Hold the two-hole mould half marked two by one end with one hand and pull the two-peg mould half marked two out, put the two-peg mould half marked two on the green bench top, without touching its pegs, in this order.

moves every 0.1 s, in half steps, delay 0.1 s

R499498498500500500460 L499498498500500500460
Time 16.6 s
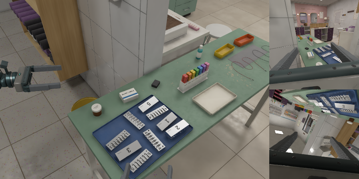C545 R513672333522507597406528519128e451733244 L421667435598507520521489403128e306724392

R502502506496502491460 L513504500498500504460
R508506521489504476460 L532516503497500512460
R517516542478506454460 L562530506492500523466
R527526562465506434461 L588542507490498533500
R534534575454506419500 L605548504487498540500
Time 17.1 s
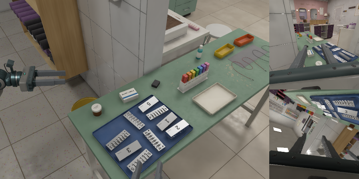C545 R516674339527512596415549518049e454732245 L429671436596518520522487403056e313722399

R536538581448506411500 L612550499487496542500
R536542581444502409500 L610546493486496545500
R533544580440500410500 L606542488486496545500
R533548578437496412500 L603538480488494544500
R533550578435494414500 L599536476489494546500
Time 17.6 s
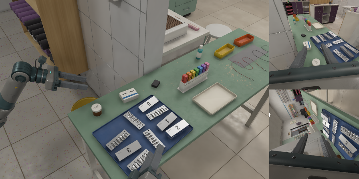C545 R523683356540527588460591490049e464727248 L452681436586547519528485405056e339713415

R534554575433490418500 L598534471489492546500
R532556573430488420500 L594528469491490544500
R531560572427484422500 L594524465491488544500e644422525
R530562570426482425500 L591522464490486543500e630406530
R527564570423480428500 L592518463491484542500e621388534
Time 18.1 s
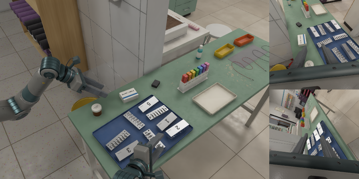C545 R530695371552540575516582445049e477717254 L472688430566573519539489409056e368699421

R527566570421478432500 L592516463491482542500e619376528
R526568568419474436500 L598514464492480539500e620368517
R526570565419472438500 L605512466490478537500e626362501
R524570562423474448500 L609512468491474532500e625362486
R520566557433480458500 L610508470490474527500e624380462
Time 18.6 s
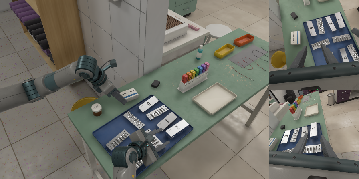C545 R535709386562551560555527420049e487704266 L493691423540589522554496416056e393673424

R516556548450488473500 L599506476493476520500e612408446
R512544536466498485500 L580502480494480512500
R506530525482502496500 L556502485496488508500
L530500490
hold
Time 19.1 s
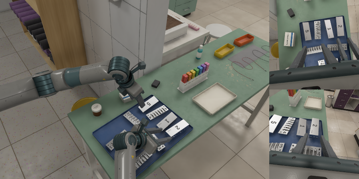C545 R538719393566557549559500419049e487699278 L508693420527594523565500424056e411659415

hold
L500498497500500497500
hold
hold
hold
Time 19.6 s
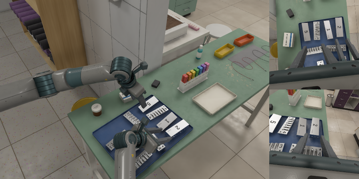C545 R538719394566558548559500419049e487699278 L509693420528593523565499424056e411660415

hold
R496496498 L496496498
hold
hold
R499496498
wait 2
R514506509499500498497
R530516520
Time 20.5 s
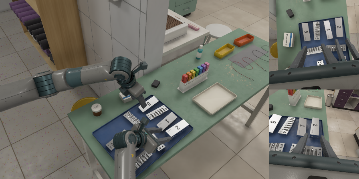C545 R538719394566557548559500419047e487699278 L508692420528593523565499424056e411660415

R538524527
R535526526
R529524518
R521518514
R512510509
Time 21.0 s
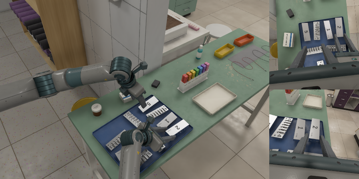C545 R545724399566558548559499419046e486698283 L509692420528593523565499424056e411660415

R506504505
hold
hold
hold
R499496498500500500460
R499496498500500500460
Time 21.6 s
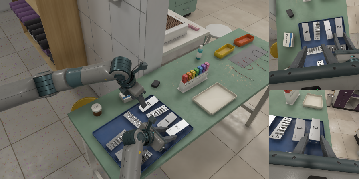C545 R546725399566557548559499419046e486698284 L508692420528593523565499424056e411660415

R499496498500500500461
hold
R499494498 L499498496
R496482498 L506496485498500501500
R491464494e512486499 L514496469
R479442488502498499500e516486491 L527496450498500504500
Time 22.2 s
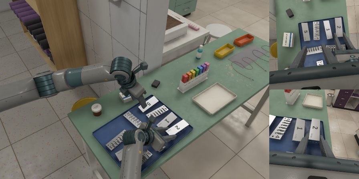C545 R546724399566558548559499419040e487697284 L510692418527594522565499424056e412659414

R463426480e517488482 L537496430496500505500
R438420467502496499500e514496472 L545496416496500505500
R418420457502494499500e512502466 L550498407496500505500
R402428449502492499500e509510458 L552502403496500505500
R395440446502490499500e506514461 L551506404496500505500
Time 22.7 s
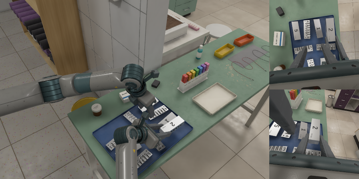C545 R534709393564558550561500421040e490696278 L519693402524595520565500424056e423655402

R406454451e500516467 L543510420496500505500
R421466462500494497500e499512476 L532512439
R449480476 L518510464
L507506482498500501500
R488494497502498499500
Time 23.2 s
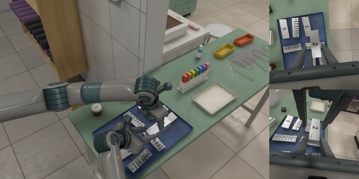C545 R520703385563558553565499424040e490698273 L526695391521596518565500424056e430653391

hold
hold
hold
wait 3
R496494501 L494496499
hold
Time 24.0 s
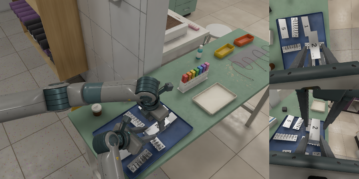C545 R520703385562558553565500424040e490698273 L526695391520596518565500424056e430652390

hold
L496498501
R497496500
hold
L496508498
L496524498
L496536498
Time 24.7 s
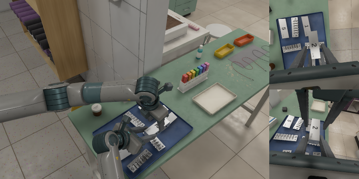C545 R520703385562557553565500424040e490698273 L526696391520596518565500424056e430653391

L496538498
L497528500
L497516500500500497500
hold
hold
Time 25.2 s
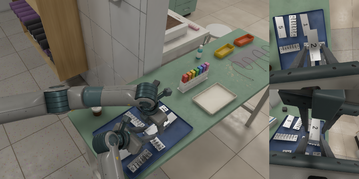C545 R520703385562558553565500424040e490698273 L526702390521596518565500424056e429657391

L496500501500500500500
hold
L496498498500500500460
L496496498500500500460
L496496498500500500460
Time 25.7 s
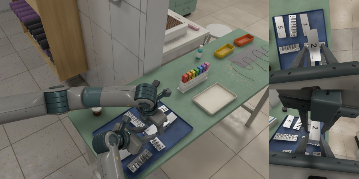C545 R520703385562557553565500424040e490698273 L526703390521596518565500424039e429657391

L496496501500500500490
L497496500500500500490
L497496500500500500490
R498498501500500500510
hold
R497498500
hold
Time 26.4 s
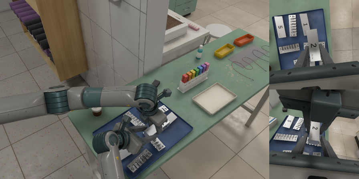C545 R520703386562558553565500424050e490698273 L526703390521596518565500424039e429657391

R499506498507502492500
R501518502516502481500
R502532503524502472500
R501538502529500466500
R498530501526500468500
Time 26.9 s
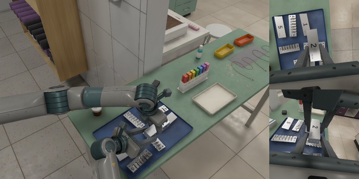C545 R521707386569544558564500423050e486705268 L526703390521596518565500424039e429657391

R496520501 L496496501
R496506501509498488500
hold
hold
hold
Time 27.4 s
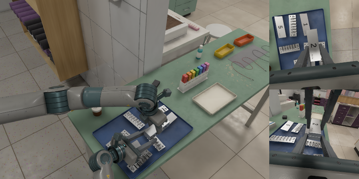C545 R521710386572533561565500424050e483710264 L525703391521596518565500424039e429657391

hold
hold
L497494500
hold
L498492497
hold
L496494498
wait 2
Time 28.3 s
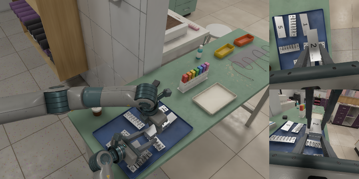C545 R520710386572532561565500424050e483710263 L526702390521596518565500424039e429657391

R496496501
R494494499498500501500
hold
hold
hold
hold
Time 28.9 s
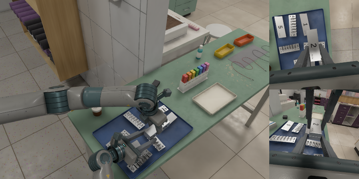C545 R520709386572533561565500424050e483709264 L526702390521596518565500424039e429657391

R497496500500500500460
R497496500500500500460
R497496500500500500460
R497498500500500500490
R497498500500500500490
R497498500500500500490 L497494500502500496500
L497492500
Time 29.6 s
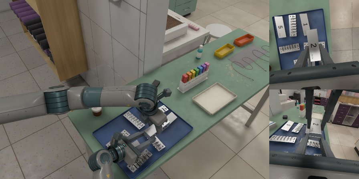C545 R520709386572533561565500424040e483709264 L525702390521596518565500424039e429657391

L497492500504500495500
L497490500504500495500
L497488500504500495500
L497484500
L497482500503500498500
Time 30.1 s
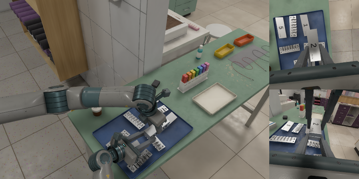C545 R520709386572533561565500424040e483709264 L525702390523595519565500424039e428658392

L497476500
L497470500
L497468500
hold
hold
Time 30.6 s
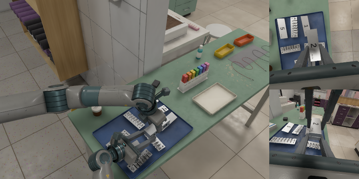C545 R520708386572532562565501424040e483709264 L525699390523595520565500424040e428657393

hold
hold
L496498498
hold
hold
R497494500502500499500 L497498500
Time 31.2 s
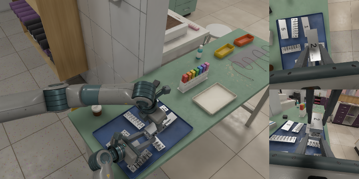C545 R520709386572534561565500424040e483709264 L526697390524595520565500424039e429656392

hold
hold
L496498498
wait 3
L484494515502508499500
L471492532503516500500
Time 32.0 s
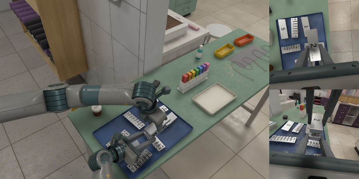C545 R520709386572534561565500424040e483709264 L526697390524595520565500424039e428656393

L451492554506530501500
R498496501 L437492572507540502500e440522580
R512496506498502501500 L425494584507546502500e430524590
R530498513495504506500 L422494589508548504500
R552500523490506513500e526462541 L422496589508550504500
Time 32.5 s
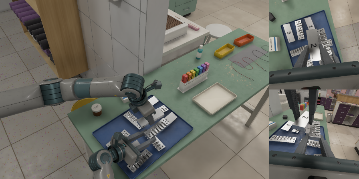C545 R521709386572534561565500424040e484709265 L515696402528594518545504411039e416660409

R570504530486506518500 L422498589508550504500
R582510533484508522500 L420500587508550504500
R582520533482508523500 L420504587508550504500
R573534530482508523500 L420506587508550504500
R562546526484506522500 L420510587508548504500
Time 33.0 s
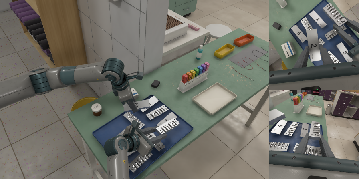C545 R536712393569550553561501420040e489699276 L500697420531594514511511401039e398661426

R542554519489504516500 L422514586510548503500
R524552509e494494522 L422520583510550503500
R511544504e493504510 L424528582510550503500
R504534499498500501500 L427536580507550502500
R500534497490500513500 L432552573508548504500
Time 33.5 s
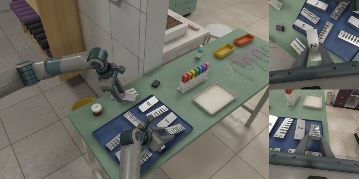C545 R543722397566558548559500419040e488697281 L484702438532594508476517404039e379662436

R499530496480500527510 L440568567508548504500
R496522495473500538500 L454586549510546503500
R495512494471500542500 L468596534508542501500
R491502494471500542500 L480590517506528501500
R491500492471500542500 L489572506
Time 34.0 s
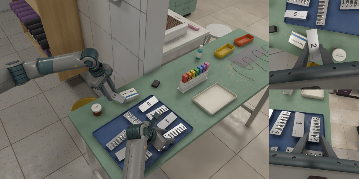C545 R543727396553576538558500419050e490689289 L474718449532595503447520418039e368668438

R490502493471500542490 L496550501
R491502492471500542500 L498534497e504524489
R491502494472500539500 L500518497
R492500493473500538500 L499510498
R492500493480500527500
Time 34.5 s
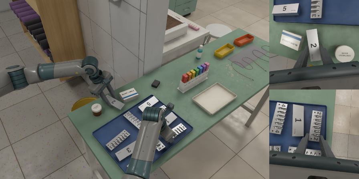C545 R542728396529593521558500419040e488673305 L473728450532595502444521420039e367672437

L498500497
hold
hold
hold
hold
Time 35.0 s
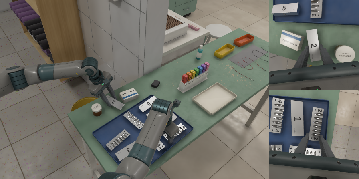C545 R542729395520597514558500419040e487667311 L473728450532595503444522420039e367672437

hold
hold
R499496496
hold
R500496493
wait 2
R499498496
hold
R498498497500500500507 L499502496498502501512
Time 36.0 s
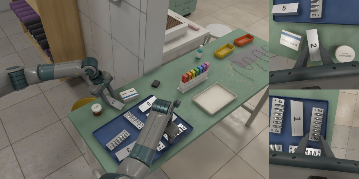C545 R542728395520597514558500419040e487668310 L473728450532595503444521420039e367672437

hold
hold
L500498497500500500500
R496490495 L499492498
R495478494 L496478498
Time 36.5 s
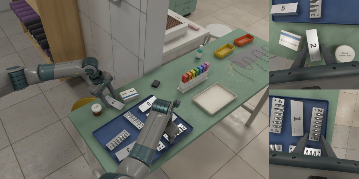C545 R542728395520597514558500419047e487668310 L473728450532595502443520420051e368672437

R490456490 L493454498
R484428485 L488424497
R478402481500502500533 L483400498500500500528
R474386479e524466482 L480384497
R476388481 L481384494500500500500
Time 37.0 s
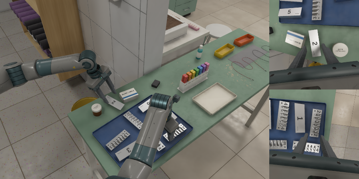C545 R539714393521597514558500419076e491666306 L471714450532595502443521420080e366666440

R478402481 L482400496
R485428486 L486426495
R490458490 L493456498
R495482494
hold
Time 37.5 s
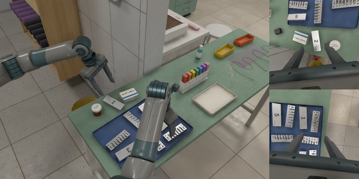C545 R536701391520597514558500418080e493661305 L469700450532595502444521420079e365660442

hold
L498498497
hold
hold
hold
hold
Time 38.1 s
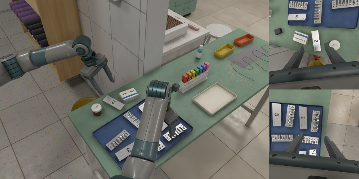C545 R536701390520597514558500418080e493661305 L469700450532595502443521420079e365659442

hold
hold
hold
hold
hold
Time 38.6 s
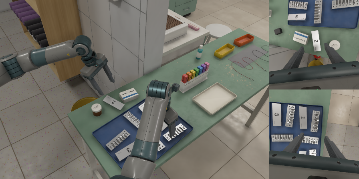C545 R536701390520597514558500418080e493661305 L469700450532595502443521420079e365659442

done
